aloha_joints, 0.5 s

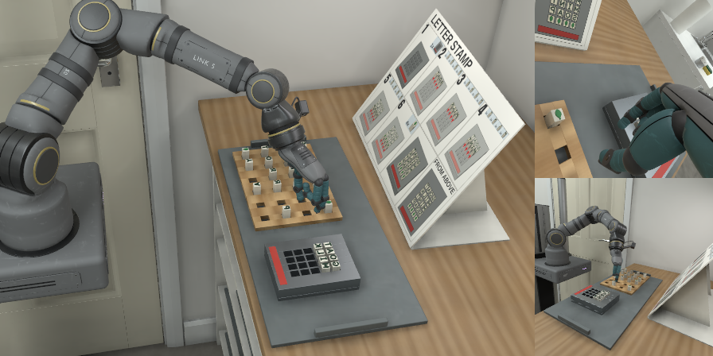R joints -55 55 -78 98 32 44 39, 540 -82 75, 0 -1 -100, 47 -88 1, 18, tips 13 18 105, 13 61 105, 5 37 62. Torso joints 534. Base. Camera 232 -1017 913, 19 76 -63, 98 -22 3
[-0.953, 0.952, -1.359, 1.710, 0.557, 0.765, 0.683, 0.23, 0.013, 0.018, 0.105, 0.013, 0.061, 0.105, 0.005, 0.037, 0.062, 0.534, 0.000, 0.000, 0.000]

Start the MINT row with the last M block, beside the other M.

[-1.045, 0.588, -1.062, 1.864, 0.518, 0.410, 0.109, 0.23, 0.013, 0.018, 0.105, 0.013, 0.061, 0.105, 0.005, 0.037, 0.062, 0.534, 0.000, 0.000, 0.000]
